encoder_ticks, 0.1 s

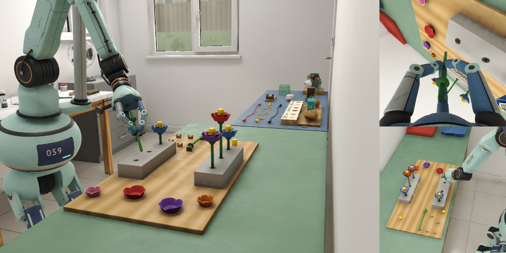R joints -16 18 131 59 -32 -150, 497 35 144, 68 -25 -69, -3 93 -37, 5, tips 0 -8 146, 12 6 145, -8 5 147. Torso joints 255. Base. Camera 1316 -598 406, -67 70 -25, 73 68 -3
1868,2247,3534,2719,1681,337,5,0,-8,146,12,6,145,-8,5,147,255,0,0,2048

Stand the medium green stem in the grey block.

1880,2243,3533,2702,1702,370,1,1,-8,146,9,5,144,-6,5,146,255,0,0,2048
